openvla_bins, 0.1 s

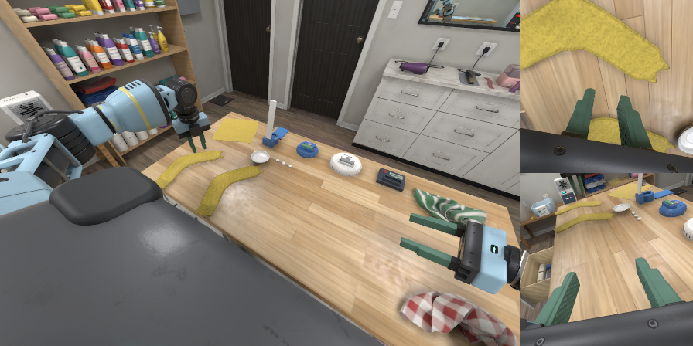R 330 125 396, -70 -23 68, 68 -53 52, 68. L -232 -98 696, 1 69 73, 84 -40 37, 28. Base. Head 32 47. Camera 1391, 0 -68 -73

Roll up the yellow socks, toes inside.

128 128 128 128 128 128 158 134 121 140 127 136 137 66 128 128 128 128 128
